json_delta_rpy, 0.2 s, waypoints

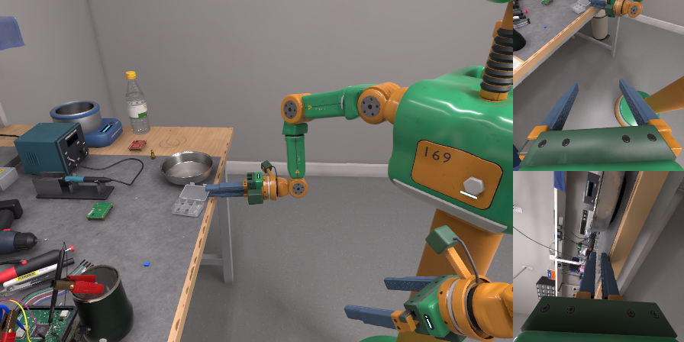R 287 -502 17, 76 -65 -3, -12 -9 -99, 8. L 339 5 98, -9 -76 -65, -99 12 1, 80. Camera 715 166 545, -57 -64 -51, -75 67 -1

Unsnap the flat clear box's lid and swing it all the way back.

{"right": {"position": {"x": -13.2, "y": 11.8, "z": 1.5}, "rotation": {"roll": 0.0, "pitch": 0.8, "yaw": 0.0}, "grip": 0.33}, "left": {"position": {"x": -0.1, "y": 0.1, "z": 0.0}}}
